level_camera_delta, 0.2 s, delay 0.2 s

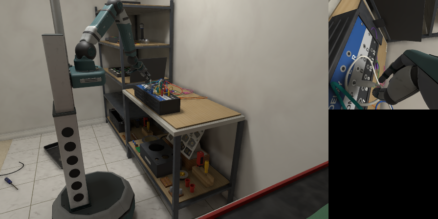R -111 376 1667, 58 82 2, 5 -6 100, 6, tips 15 32 124, 15 62 125, 6 43 73. Base. Camera 1339, 0 35 94, 100 0 0

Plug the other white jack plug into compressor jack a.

R500500501500500500495t500505501i501493501m500500501 B500500500
